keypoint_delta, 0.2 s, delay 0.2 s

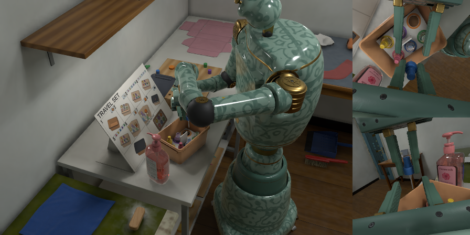R 31 954 1183, 13 0 -99, -99 0 -13, 42. L 35 928 1151, 4 100 -1, 100 -4 2, 22. Base. Camera 1898, -1 63 78, 100 2 0

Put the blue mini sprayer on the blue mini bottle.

R492500563512501502486501498 L502528498475501499519499500 B500500500
